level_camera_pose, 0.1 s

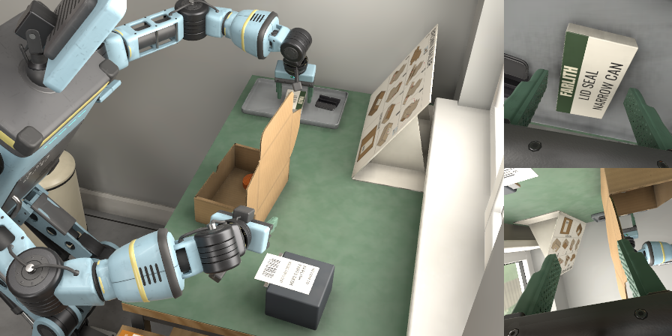R 26 887 959, 34 42 84, -93 1 38, 59. L 145 1013 1632, 5 96 28, -98 -1 21, 79. Base. Camera 1046, 1 62 78, 100 -2 0
R507722490534542584407501538059 L536753658505596528402499521079 B500500500

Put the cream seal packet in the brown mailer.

R506722490 L536756658505596528402499521079
